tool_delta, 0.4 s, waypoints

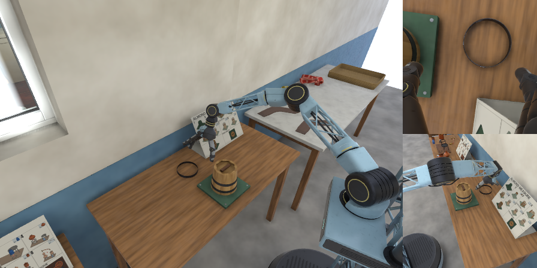R 13 992 1169, -27 91 -30, -76 -1 65, 152, tips 0 -89 176, 30 120 162, 0 87 178, -30 120 161. Base. Camera 1130, 1 59 81, 100 -2 0

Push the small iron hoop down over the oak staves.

R535550570495492507501t500500500i500505495m500500500r500505496 B500500500
